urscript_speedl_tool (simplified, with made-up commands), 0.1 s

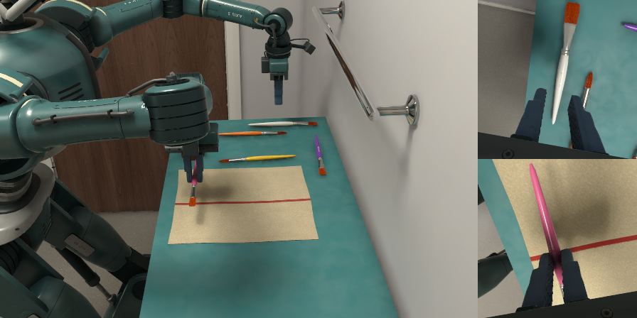R -114 616 963, -1 100 2, 100 1 0, 11. L 91 592 1314, 1 100 0, -3 0 -100, 27. Base. Camera 679, -1 51 86, 100 3 0

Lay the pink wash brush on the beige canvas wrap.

right: speedl(in_tool([-0.050, 0.169, 0.017, 0.00, 0.00, 0.00]), a=5)
right: rq_move(234)
left: speedl(in_tool([0.000, 0.000, 0.000, 0.00, 0.00, 0.00]), a=5)
left: rq_move(193)
set_base([0.000, 0.000, 0.00])
